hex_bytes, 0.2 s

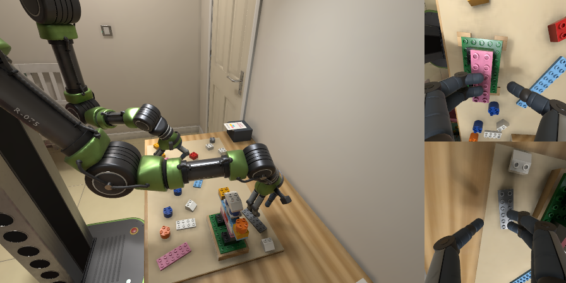R 192 535 425, 0 100 0, -85 0 -53, 40, tips 0 -29 146, 12 28 147, -12 28 147. L -145 534 630, 0 100 0, 96 0 27, 35, tips 0 27 129, 12 -25 129, -12 -25 129. Base. Camera 601, 3 55 84, 100 -5 0

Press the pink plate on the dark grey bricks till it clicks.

7FD8067FA800800800AFC8008008008008008008008008007FD7EF85D800800800B4A80080C801800800800800800800800800800
